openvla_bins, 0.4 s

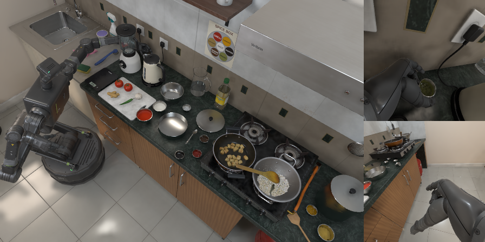R -708 119 1497, 45 3 89, 72 58 -39, 72, tips 15 -12 123, 15 105 124, 6 44 75, -10 40 66, -22 39 60. L -287 -558 2169, 49 87 8, -72 46 -52, 47, tips 15 -4 124, 15 -89 126, 6 -43 74, -10 -40 66, -21 -39 60. Base. Camera 1499, 5 -60 -80

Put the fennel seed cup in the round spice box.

128 128 128 128 128 128 192 128 128 128 128 128 128 128 128 128 128 128 128 128 128 128 137 148 145 137 145 142 126 128 128 128 128 128 128 128 128 128 128 128 128 128 128 128 128 128 128
